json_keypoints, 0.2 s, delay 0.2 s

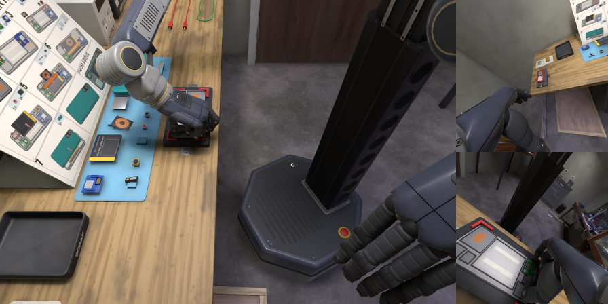R 400 -66 866, 1 0 -100, -89 45 -1, 21, tips 17 22 107, 17 71 108, 6 45 68, -10 41 60, -22 40 54. L 334 359 1116, 0 0 -100, -100 0 0, 96, tips 15 12 123, 21 -106 124, 4 -106 125, -13 -107 122, -28 -104 102. Base. Camera 536 389 1420, -26 -53 -81, -89 45 -1
{"right": {"points": [399.8, -65.3, 985.5, 418.9, -74.8, 865.6, 382.0, -56.4, 865.4], "thumb": [16.6, 21.9, 107.1], "index": [16.8, 71.4, 108.2], "middle": [6.2, 44.9, 68.0], "ring": [-10.2, 41.1, 59.6], "little": [-21.6, 39.9, 53.6]}, "left": {"points": [334.7, 359.0, 1236.4, 276.3, 358.7, 1116.6, 392.3, 358.8, 1116.3], "thumb": [15.0, 12.0, 123.1], "index": [21.1, -105.7, 124.2], "middle": [4.0, -106.2, 125.3], "ring": [-12.5, -106.9, 121.5], "little": [-28.2, -104.4, 102.2]}, "base": [0.0, 0.0, 0.000]}

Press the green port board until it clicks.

{"right": {"points": [407.6, -67.8, 996.4, 433.2, -80.9, 878.1, 397.2, -62.9, 875.2], "thumb": [16.9, 22.6, 106.1], "index": [16.3, 71.3, 108.1], "middle": [6.2, 43.9, 73.6], "ring": [-10.2, 39.1, 64.5], "little": [-21.1, 39.1, 59.4]}, "left": {"points": [334.5, 359.0, 1236.4, 276.3, 358.8, 1116.5, 392.3, 358.9, 1116.3]}, "base": [0.2, 0.1, 0.001]}
